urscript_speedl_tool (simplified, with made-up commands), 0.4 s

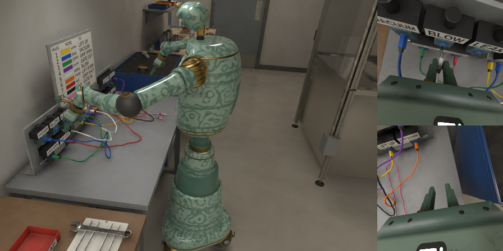R -224 624 1928, -49 87 8, 14 -1 99, 26. L -529 659 1144, -50 86 6, 13 1 99, 16. Base. Camera 827, 2 47 88, 100 -5 0

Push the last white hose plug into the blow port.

right: speedl(in_tool([0.000, 0.000, 0.000, 0.00, 0.00, 0.00]), a=5)
right: rq_move(196)
left: speedl(in_tool([0.022, -0.005, 0.011, 0.00, 0.00, 0.00]), a=5)
left: rq_move(255)
set_base([0.000, 0.000, 0.000])
